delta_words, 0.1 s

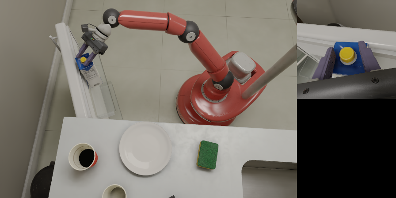R -300 880 493, -64 51 -58, -68 0 74, 44. Camera 1120, -1 95 33, 100 1 0

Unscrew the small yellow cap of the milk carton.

R right 2 up 2 tipaway 1 cw 19
